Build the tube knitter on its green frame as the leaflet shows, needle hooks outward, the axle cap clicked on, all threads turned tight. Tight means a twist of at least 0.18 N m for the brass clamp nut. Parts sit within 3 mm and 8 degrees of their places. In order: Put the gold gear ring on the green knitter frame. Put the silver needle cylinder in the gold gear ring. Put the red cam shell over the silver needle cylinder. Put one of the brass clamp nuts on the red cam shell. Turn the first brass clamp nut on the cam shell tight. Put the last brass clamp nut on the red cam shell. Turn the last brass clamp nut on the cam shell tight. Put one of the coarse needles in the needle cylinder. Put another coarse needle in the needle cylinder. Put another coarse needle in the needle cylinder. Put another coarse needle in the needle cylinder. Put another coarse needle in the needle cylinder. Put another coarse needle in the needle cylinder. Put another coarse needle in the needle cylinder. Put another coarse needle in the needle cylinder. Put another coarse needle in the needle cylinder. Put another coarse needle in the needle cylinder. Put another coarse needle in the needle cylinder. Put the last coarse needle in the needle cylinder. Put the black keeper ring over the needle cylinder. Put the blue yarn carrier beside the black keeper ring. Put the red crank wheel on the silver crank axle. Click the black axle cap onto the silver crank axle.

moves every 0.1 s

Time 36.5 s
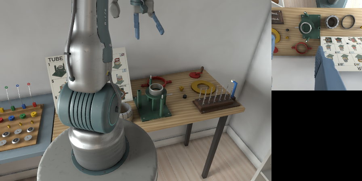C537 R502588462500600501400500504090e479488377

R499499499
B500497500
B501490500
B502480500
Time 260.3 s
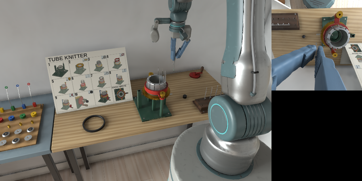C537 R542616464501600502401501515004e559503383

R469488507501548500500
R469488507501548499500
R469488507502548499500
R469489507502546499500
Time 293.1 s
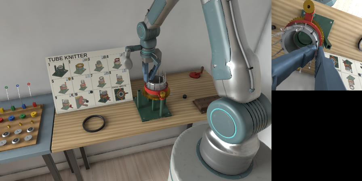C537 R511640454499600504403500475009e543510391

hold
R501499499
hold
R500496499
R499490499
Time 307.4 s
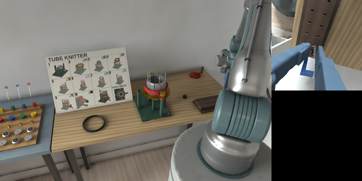C537 R620666467500600499476501597017e596527413

R500499497501500500483
hold
hold
hold
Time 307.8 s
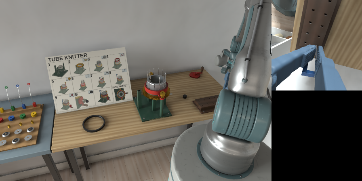C537 R620666466500600500476500597004e596527413

hold
hold
R499495499
R499488499
R499476500
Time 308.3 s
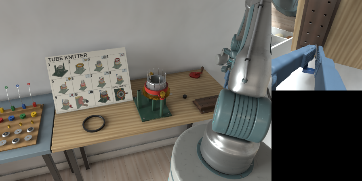C537 R620664466500600500476500597004e595525412

R499462500
R496449499
R492440498499501500500
R482440496499502500500
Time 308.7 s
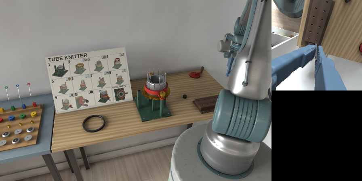C537 R618641466500600500477500597004e590516402

R469444494499504500500
R455454491500506501500
R443467489500508501500
R436478487499510501500
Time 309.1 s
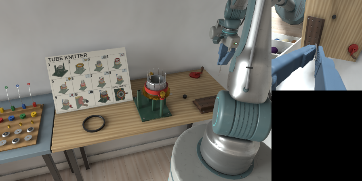C537 R598624462500600500486500599004e579506388

R432483487499510501500
R432485486500510502500
R431486486500510502500
R431487486500510502500
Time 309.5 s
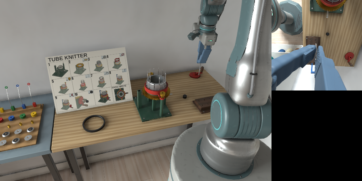C537 R570618455499600500501500600004e569501377

R432487486500510502500
R432486486500510502500
R432486486500510502500
R432487486500510501500
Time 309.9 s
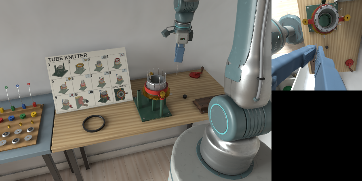C537 R545613450498600501514499599004e562499370

R434487487500510501500
R442495488500508502500
R454508490500506502500
R471517494500505502500
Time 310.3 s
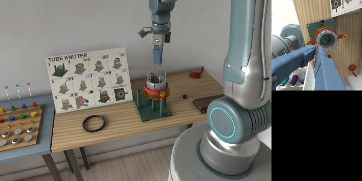C537 R520613444498600501526499596004e557499369

R487519497
R497513499
R500506499
hold
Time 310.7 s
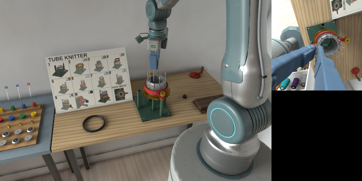C537 R518618444497600501528500596004e554501372

hold
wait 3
R503499499
hold
hold
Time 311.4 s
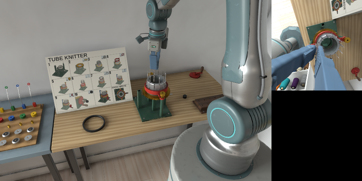C537 R518618444497600501528500596004e555500372

hold
R502502503
R504506506
R503512506
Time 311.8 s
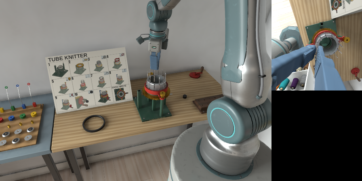C537 R519620446497600501528500596004e554501373

R502515503
R502515501
R502514499
R501516499
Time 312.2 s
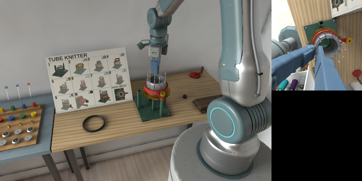C537 R519627446497600501528500596004e552503378

R501519500
R501522500
R501523499
R501520498500499499500
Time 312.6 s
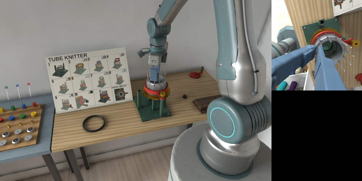C537 R519637447497600501528500596004e550505384

R501515499
R501507499
hold
hold
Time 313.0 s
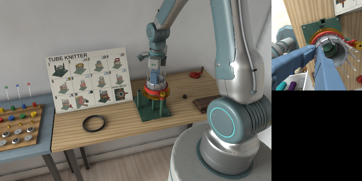C537 R519640447497600501527500596004e548507386

hold
R501499499500500500511
hold
hold
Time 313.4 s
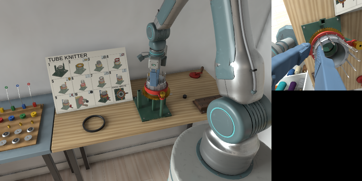C537 R519640447497600501527500596017e548507386

hold
R501498499
R501492500
R501483501
R501469500
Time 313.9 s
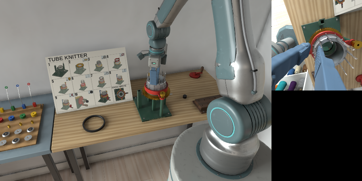C537 R519637447498600501527500596017e549506384

R501459500
R500461499
R497471498
R487489497501499500500
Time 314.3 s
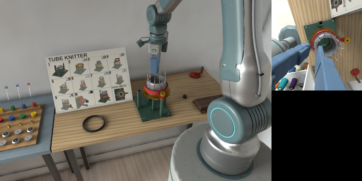C537 R519622447497600501527500596017e553502376

R475504495501497499500
R461518491502496499500
R450525489502495499500
R443531487503495499500
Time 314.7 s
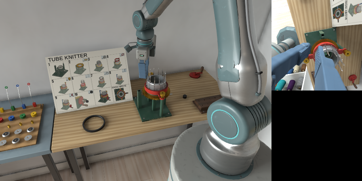C537 R507626444499600503523497597017e545504379

R441535488503494500540
R441538490503494502540
R442539492502494503540
R442541493501494503535
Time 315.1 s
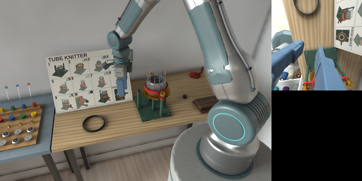C537 R479644439498600507513493599046e527513386

R443543493501494502500
R445544492501494500500
R447544491500494499500
R454541492500495498500
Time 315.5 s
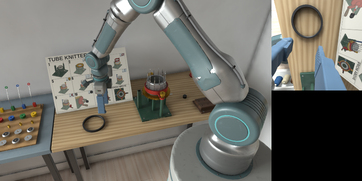C537 R455663435499600507505493600058e507529391

R464536493500497498500
R477527495501498500500
R489518498
R497507499500499501500
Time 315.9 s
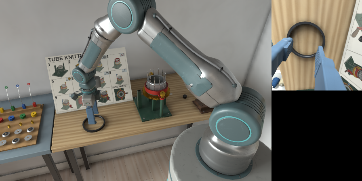C537 R444675433501600508501492600058e497540392

R500502499
hold
hold
R499502499
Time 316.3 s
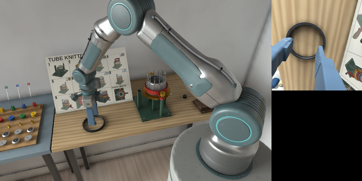C537 R444676433501600507500493600058e496541392

R498507499
R499513500
R500517500
R501515501
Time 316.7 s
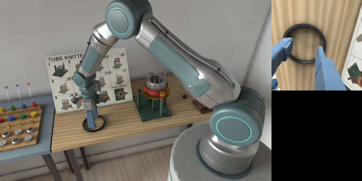C537 R443681433501600507501493600058e494545393

R501509501
R501503500
R500501499
hold
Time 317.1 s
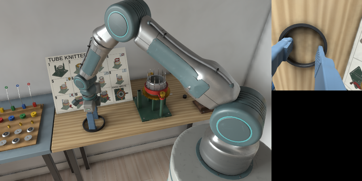C537 R443684433500600507500493600058e493547394

R500502499501500500513
hold
hold
hold
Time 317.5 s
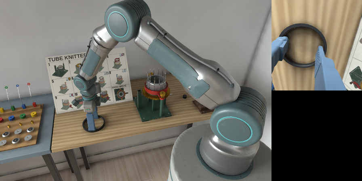C537 R443684433500600508501492600067e493547394

R501502499
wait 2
R501495499
R502487500
R505471501499499499500
R511458502499497499500
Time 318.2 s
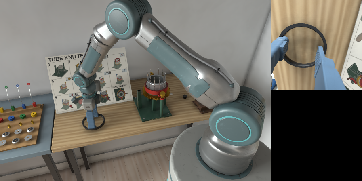C537 R443679434501600508500492600067e495543393

R522449506498493498500
R533447510497489496500
R541449513496487495500
R545453514496485495500
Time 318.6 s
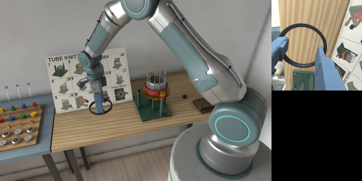C537 R453660437503600505488495599067e508529392

R547455514496484495500
R548455514496484495500
R548455516496485496500
R549457517496485498500
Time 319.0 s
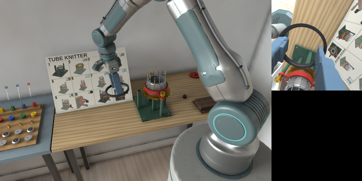C537 R475639445509600501463503593067e522518390

R552462518498484500500
R555468519499484502500
R557477520501485505500
R557484521502486507500
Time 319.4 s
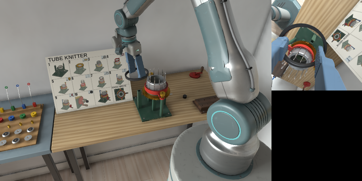C537 R497626454505600501443502582067e538510388

R551491519503487507500
R542496515503490506500
R529501510502493504500
R517504505501496502500
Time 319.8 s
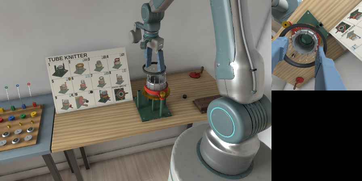C537 R514625462495600504431494572067e549507387

R507503502
R503501500501500500500
hold
hold
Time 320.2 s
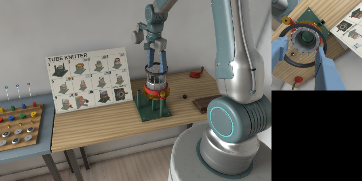C537 R516626463494600505430492571067e549507387

hold
R501503499502500501500
R502507499504500503500
R502508499
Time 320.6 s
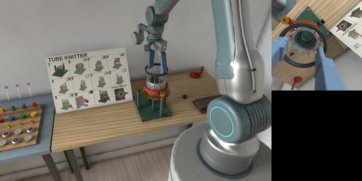C537 R516628463493599508430489571067e550507387

R502506499502500501500
R501503499
hold
hold
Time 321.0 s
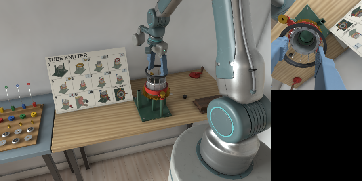C537 R517629463492599509430488571067e550507387

R500501499500500501495
hold
hold
hold
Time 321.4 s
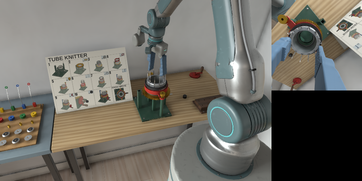C537 R516630463492599509430488571062e550507388

hold
hold
R501493498
R502486498
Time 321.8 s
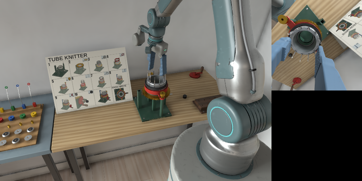C537 R516628463491599509430487571062e550507387

R504481499500499500500
R509482499500498500500
R520489497499495500500
R534497495498491500500
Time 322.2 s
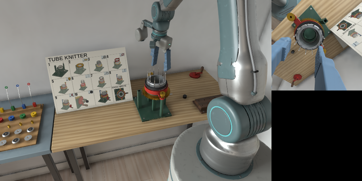C537 R522623462491599508427488567062e553505384

R548503493497487499500
R557507492496484499500
R562509493495482498500
R564510493495482497460
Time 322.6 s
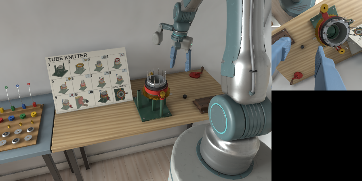C537 R546626461492600500413493548062e560504385

R564509495495482497500
R565509496496481496500
R565510500497481496500
R564511502498481496500
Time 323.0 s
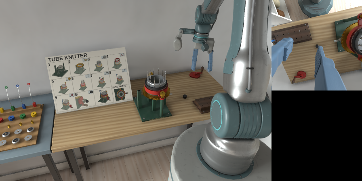C537 R570630461496600494404498526058e569507390

R564514504500482496500
R563519502501483497500
R562522501502484498500
R561523500503485499500
